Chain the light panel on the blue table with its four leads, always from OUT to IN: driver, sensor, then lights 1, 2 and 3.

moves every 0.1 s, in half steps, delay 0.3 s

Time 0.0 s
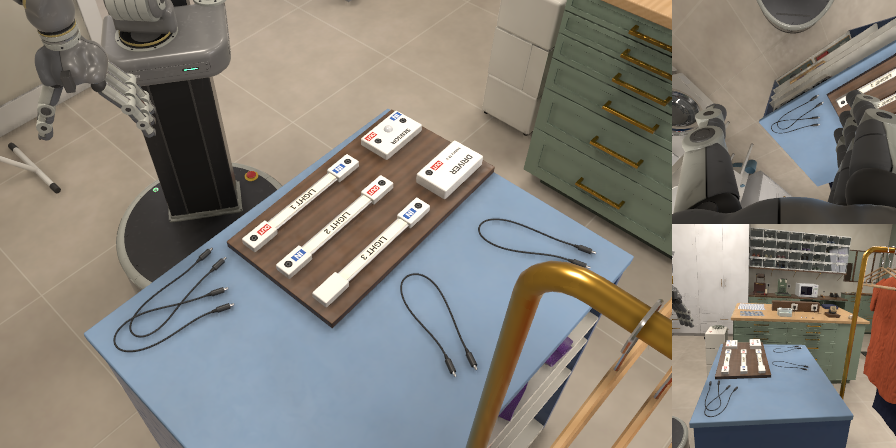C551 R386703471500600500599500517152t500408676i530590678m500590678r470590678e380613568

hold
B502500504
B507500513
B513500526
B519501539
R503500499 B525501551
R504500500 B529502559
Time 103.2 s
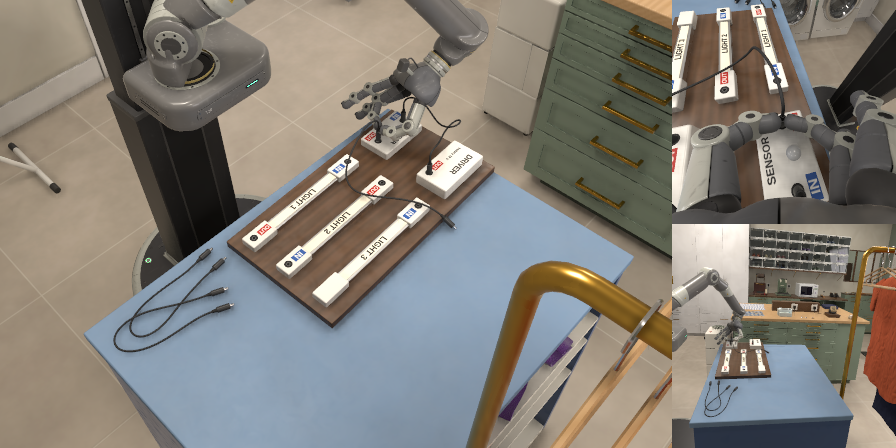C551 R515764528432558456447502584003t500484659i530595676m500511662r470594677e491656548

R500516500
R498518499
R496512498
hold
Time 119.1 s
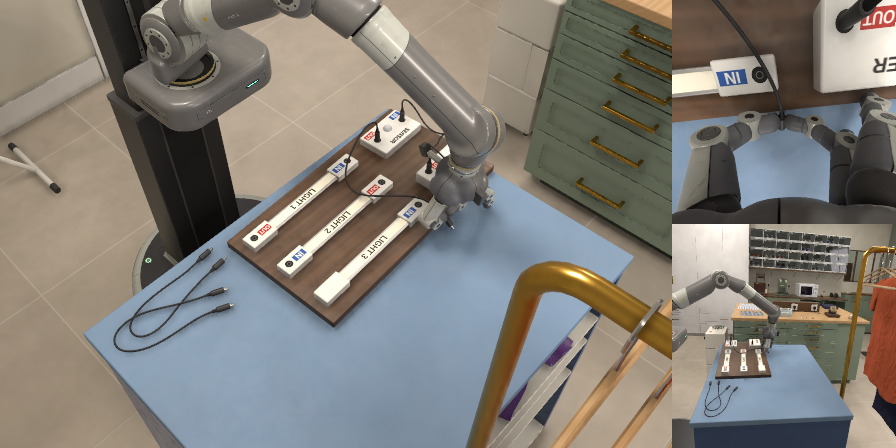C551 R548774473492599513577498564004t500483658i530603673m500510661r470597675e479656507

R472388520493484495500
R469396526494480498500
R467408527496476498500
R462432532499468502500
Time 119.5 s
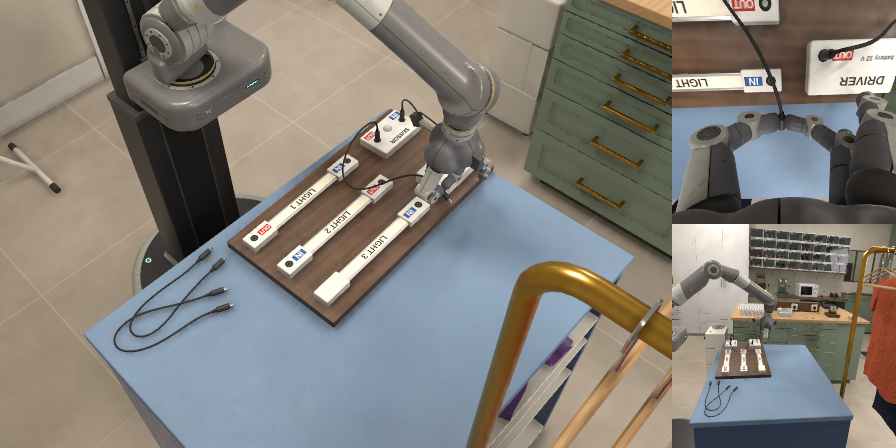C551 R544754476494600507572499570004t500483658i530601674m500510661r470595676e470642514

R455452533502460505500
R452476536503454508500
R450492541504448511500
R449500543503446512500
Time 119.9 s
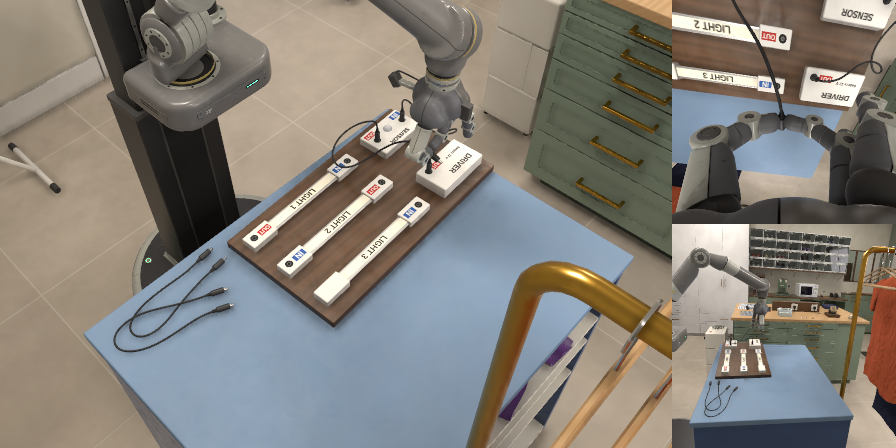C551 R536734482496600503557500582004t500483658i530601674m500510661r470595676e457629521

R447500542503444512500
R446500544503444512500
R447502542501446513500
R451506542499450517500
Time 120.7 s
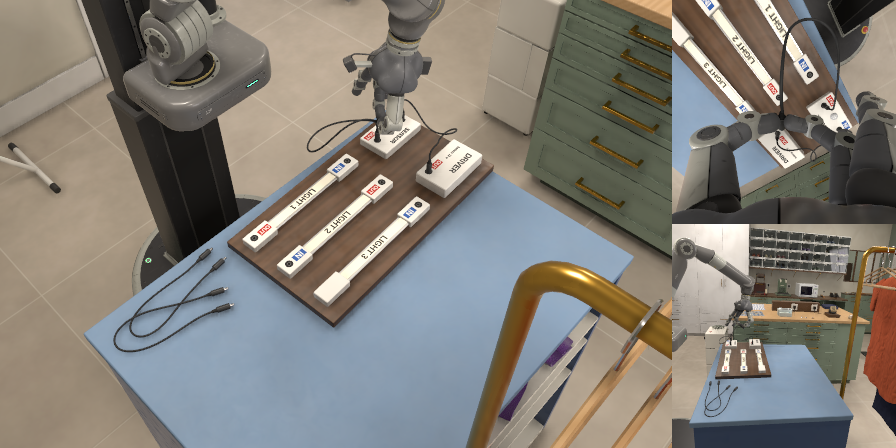C551 R513731500479598495480500598004t500483658i530601674m500510661r470595676e444620531

R481550524479486550500
R482554523475488552500
R480556522473490552500
R482556523473490547500
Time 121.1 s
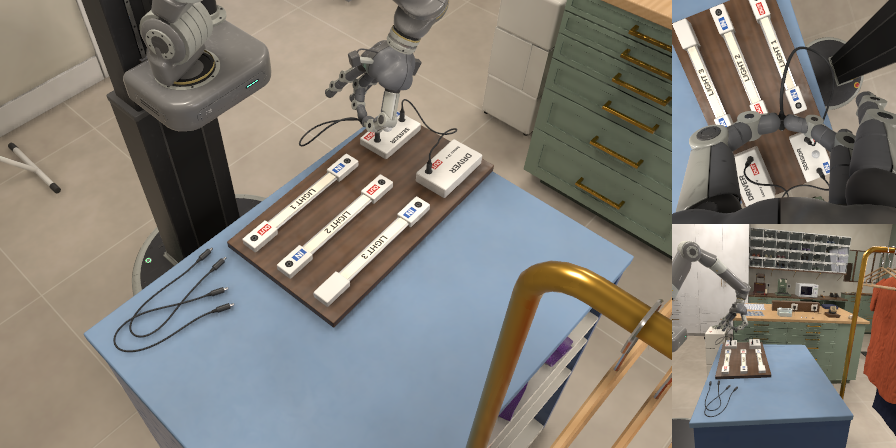C551 R505738506456587480459500591004t500483658i530601674m500510661r470595676e454624533

R482552521475490542500
R485546515479492533500
R487540510485494524500t500522485i500499500m500467474
R491528505492496514500
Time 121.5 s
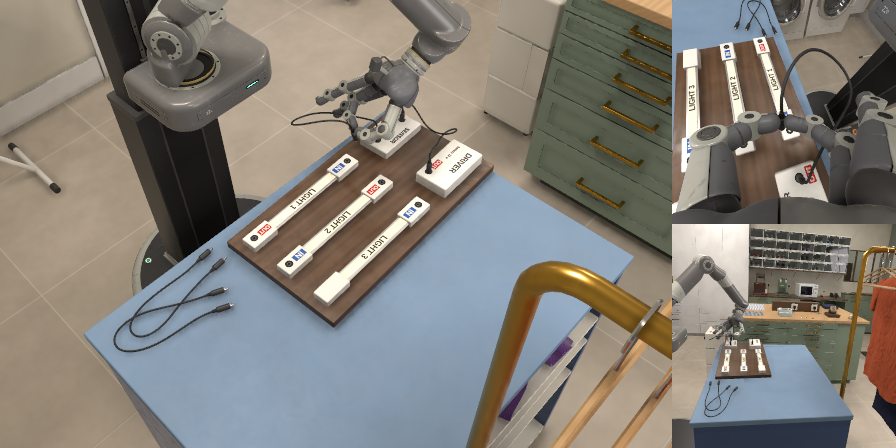C551 R500749510430559460451500587004t500483658i530601674m500510661r470595676e477640538

R495518502498498506500
R497508501499500502500i500497501m500466473
R500502500500500500500
Rt500523484i500496501
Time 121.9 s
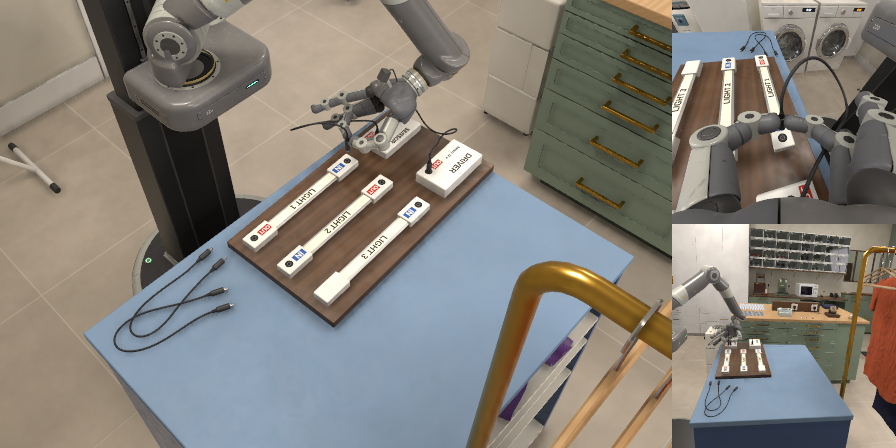C551 R497757513422539451447500585004t500483659i530600674m500510661r470595676e489653544

hold
hold
R499510502
R499518502497500501500
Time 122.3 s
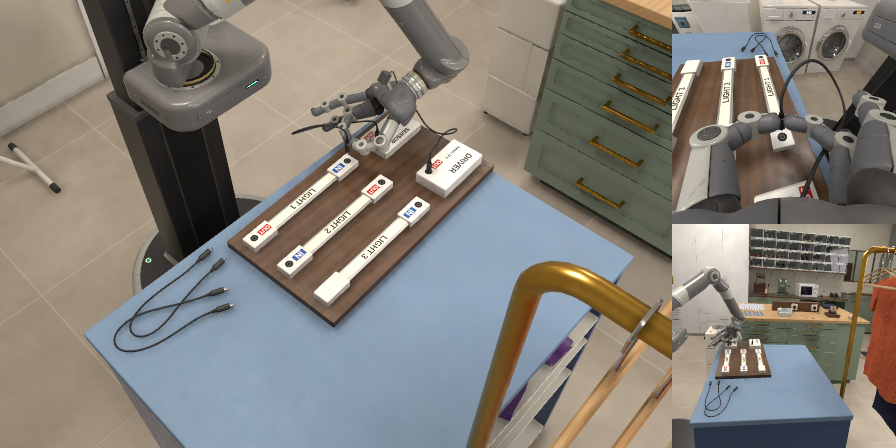C551 R497758513422539450446500584003t500483659i530597675m500510661r470595676e489654544

R499522502
R499522502
R499516502
R500512500500500500500
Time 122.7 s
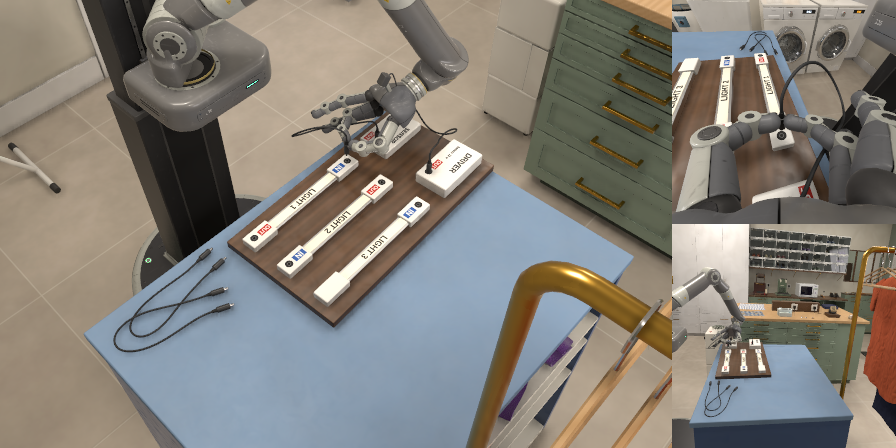C551 R497760513422538450446501584003t500483659i530595676m500510662r470595676e490656544

R500508500
R500506500
R500504500
R498506499
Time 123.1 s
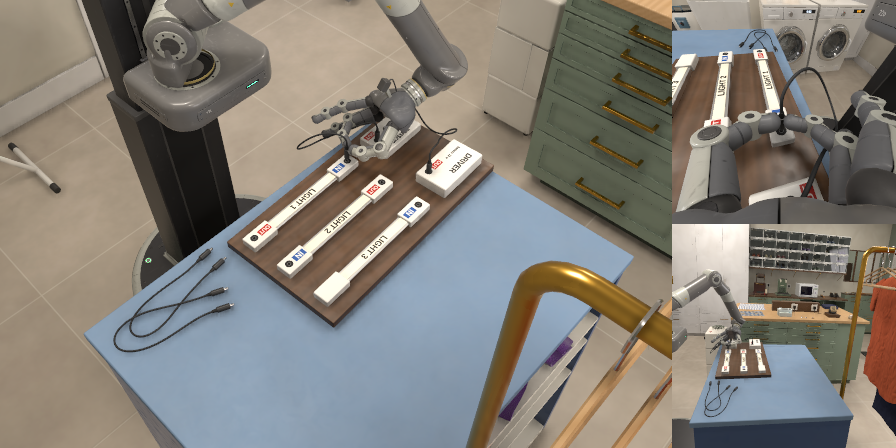C551 R497764513422538450446501584003t500483659i530595676m500510662r470595676e492659544

hold
R500506500
R500506500
R500508500
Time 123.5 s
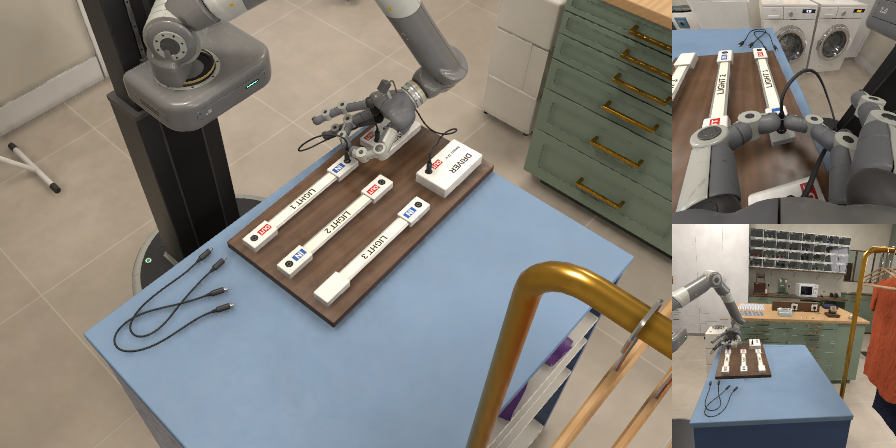C551 R497765513422538450446501584003t500483659i530595676m500510662r470595676e493660544

hold
hold
hold
R498502499500500500500t500523484i500500501m500466473
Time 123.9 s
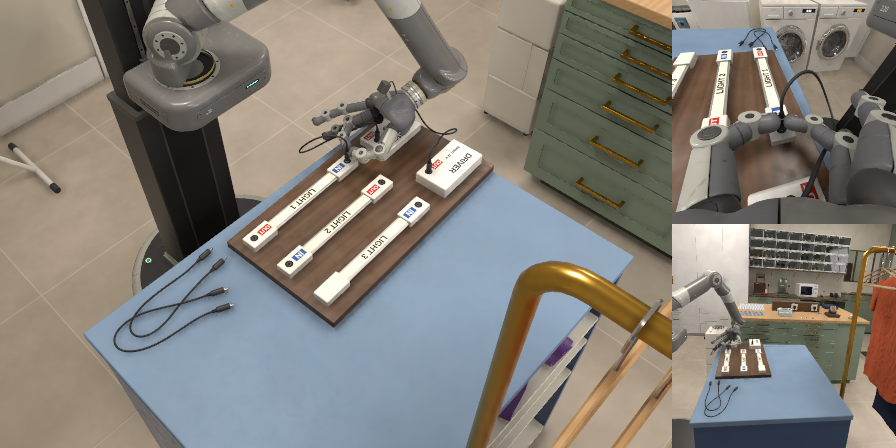C551 R497766513422538450447501585003t500483659i530595676m500510661r470595676e493660544

R498498499t500516489i500507497m500476481r500508496
Rt500502497i500516491m500496493r500517491
R500498500t500493499i500517490m500512498r500527483
R500496500t500490499i500516490m500515499r500523484
R500496500t500490500i500514490m500515502r500513490
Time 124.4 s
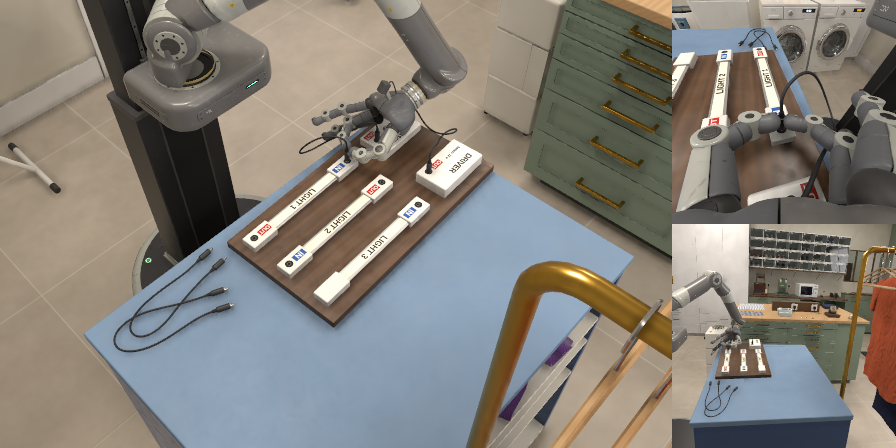C551 R497766513422538450447502585003t500483659i530596676m500510661r470595676e493660544

R500496500t500495500i500512491m500507501r500505495
R498498499m500501500
R495500496
R492500492m500499500r500501499
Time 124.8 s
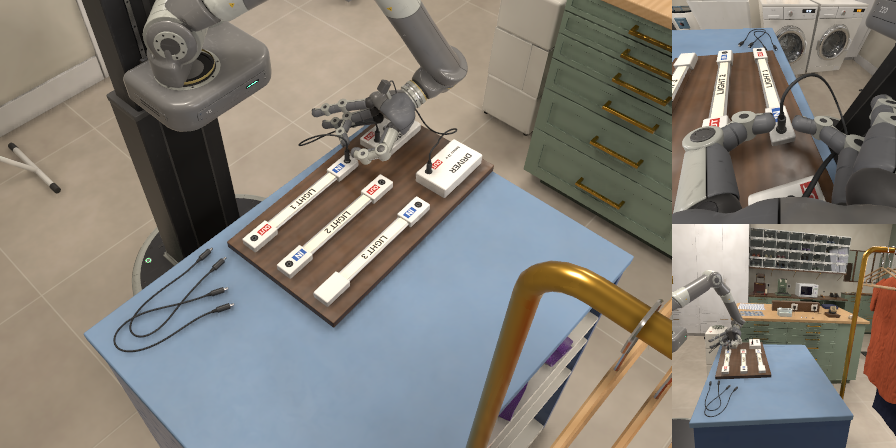C551 R497765513422538450447502585023t500476658i530617663m500522660r470623659e493659544

R491500492
R490500493
R493500495
hold
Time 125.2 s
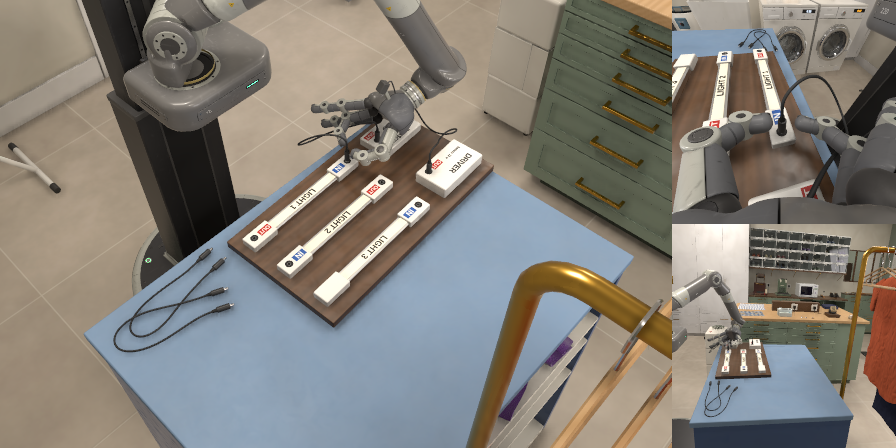C551 R496765513422538450447501584027t500474658i530625657m500524660r470624657e492659544

hold
hold
hold
R501500503t500505500m500495500
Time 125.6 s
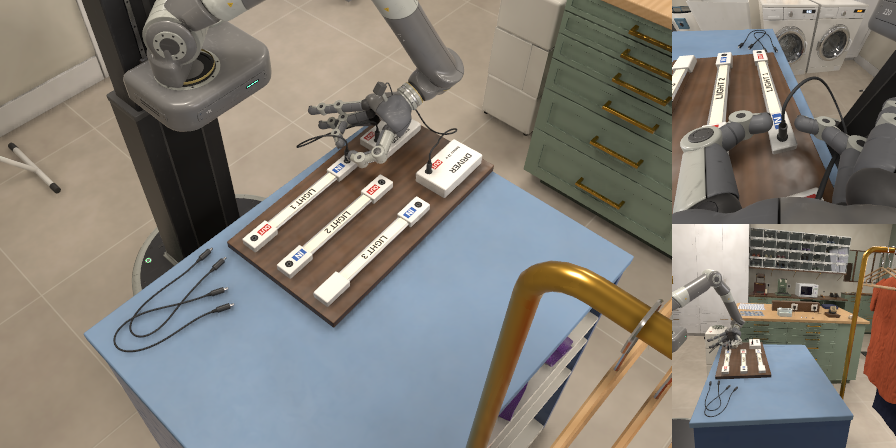C551 R495765511422538450447501585026t500474658i530625657m500523660r470625657e492658543

hold
Rm500495500
Rt500504500m500495500
Rm500495500
Rt500503500m500495500
Rt500504500m500495500
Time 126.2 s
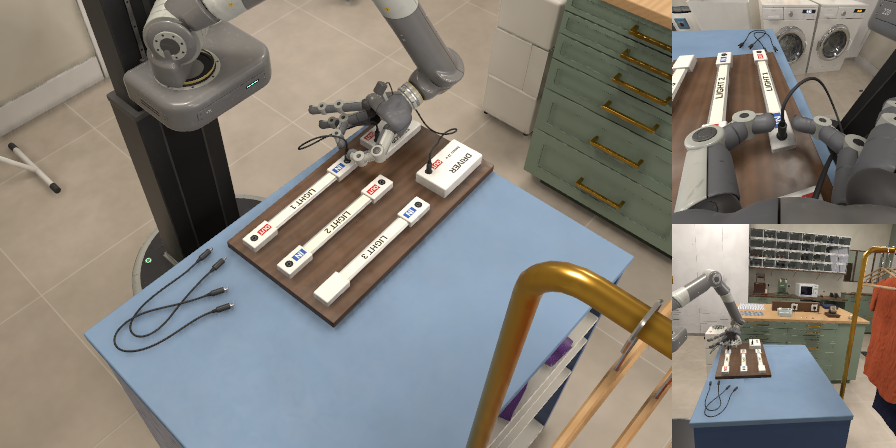C551 R495765512422538450447502585019t500477658i530625657m500520660r470625657e492658543

Rt500504500m500495500
R500502500t500504499m500495500
Rt500503498m500495497r500499501
Rt500509494i500496503m500485491r500495505
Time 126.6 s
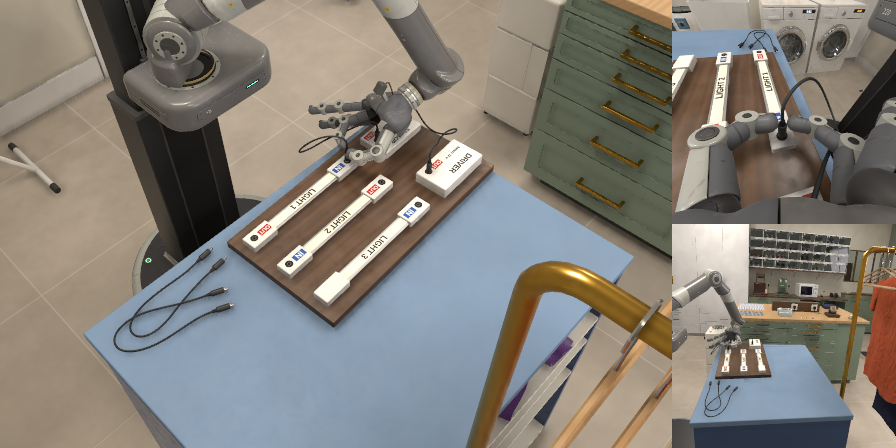C551 R495765512422538450447501584009t500481658i530625657m500513660r470625657e492658543

Rt500515491i500493506m500477485r500493506
Rt500519488i500493506m500471479r500493506
Rt500520487i500492506m500470477r500492506
Ri500492506r500492506
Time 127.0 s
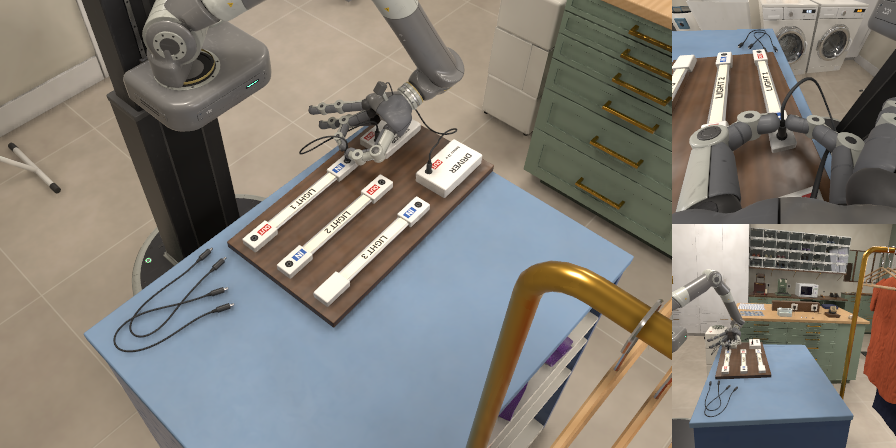C551 R495765512422538450447502585004t500483658i530624658m500511660r470624658e492658543

R500502500t500519488i500492506m500471479r500492506
Ri500492505r500492505
Ri500492505r500492505
R496504498i500494504r500493504
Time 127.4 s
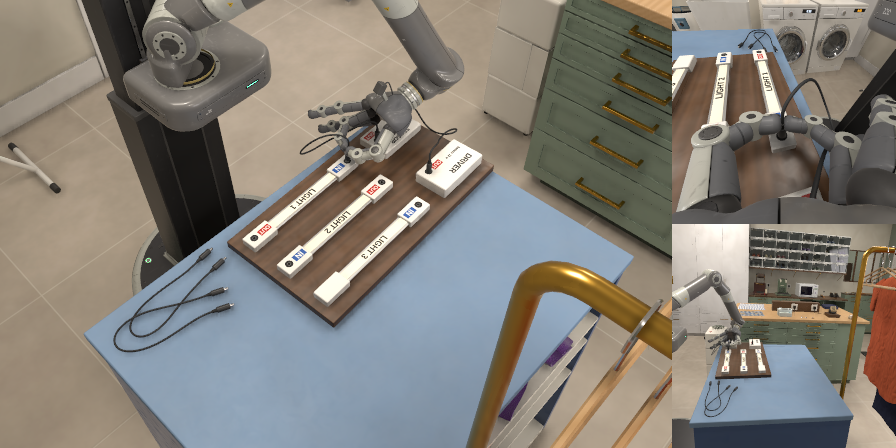C551 R495765512422538450447502585000t500486656i530615665m500509658r470616664e492658543

R495506496i500493504r500493504
R495510496
R496514498i500498501r500495502
R498516499i500498501
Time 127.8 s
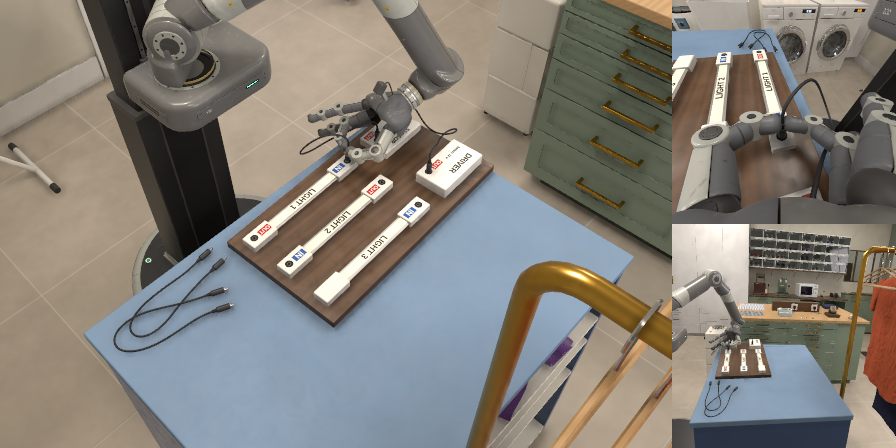C551 R495765512422538450447502585000t500486656i530606671m500509658r470606671e492658543

R499516497r500497501
R498514499r500496502
R500516500
R500516500
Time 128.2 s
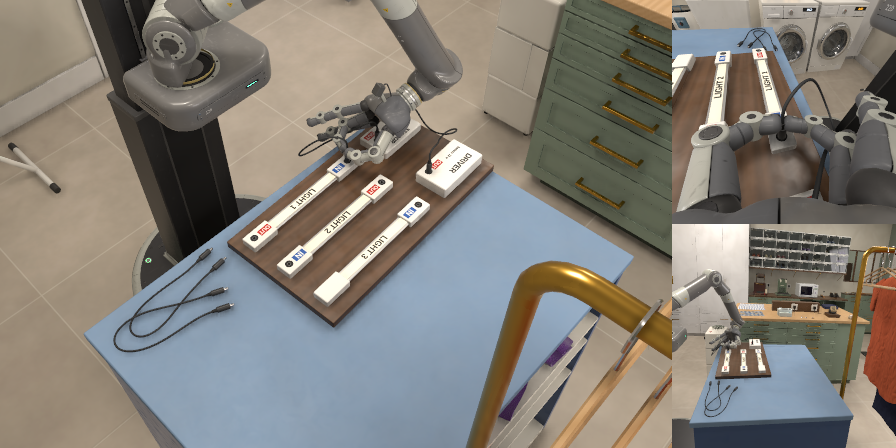C551 R494766511422538450447502584000t500486656i530601674m500509658r470598675e492659543

hold
hold
hold
R500508500499500502500t500516490i500501499m500474482r500503498
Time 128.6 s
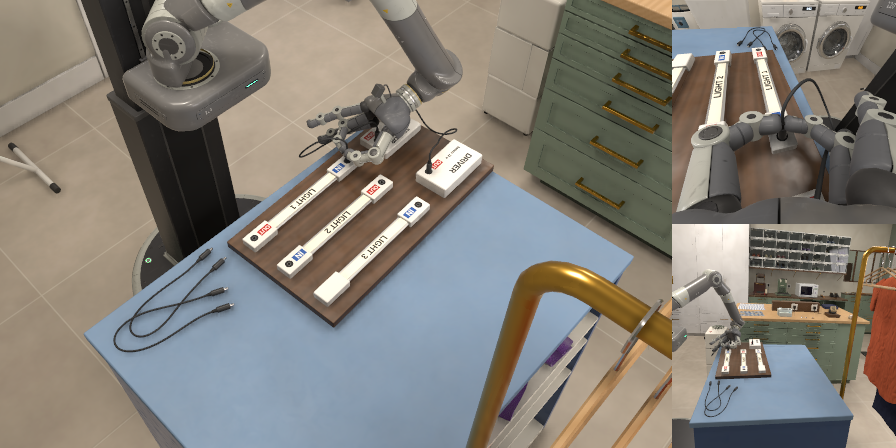C551 R494766511422539450447502585000t500486656i530599675m500509658r470594677e492659543

R498502499t500507496i500511493m500488492r500515492
R498500499499500502500t500495501i500520487m500505500r500524486
Rt500491502i500521485m500512502r500521486
Rt500491502i500515488m500513502r500515489
Rt500492502i500508493m500511502r500506495
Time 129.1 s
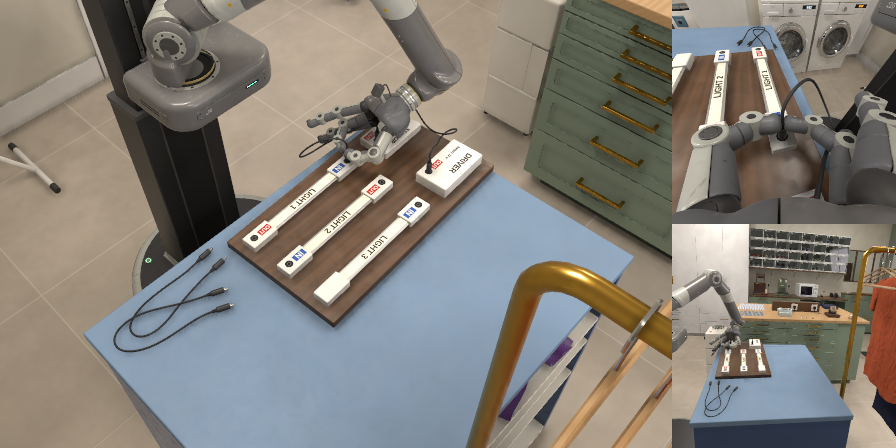C551 R494766511422539450447502585000t500486656i530602673m500509658r470599674e491658542

Rt500497501m500504501
R502498501t500499500m500499500r500505496
R506496502t500501500m500499500
R510492507m500499500
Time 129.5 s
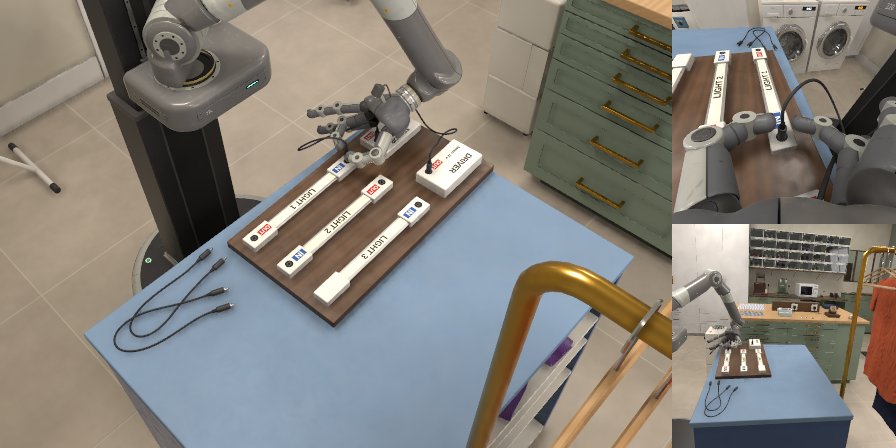C551 R494766511422538450447502585021t500477658i530623658m500521660r470620661e492658543

R519482512
R525470517
R527448518
R522428514
